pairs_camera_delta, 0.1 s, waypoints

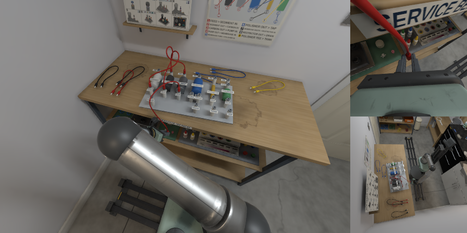R -53 102 846, 61 6 79, 71 39 -58, 14. Base. Camera 1422, 0 -59 -80

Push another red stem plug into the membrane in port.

position x=-7 y=-2 z=-37 rotation rx=+0.1 ry=+0.1 rz=+0.1 grip=-14 | base forward=+0 left=+0 turn_left=+0.0
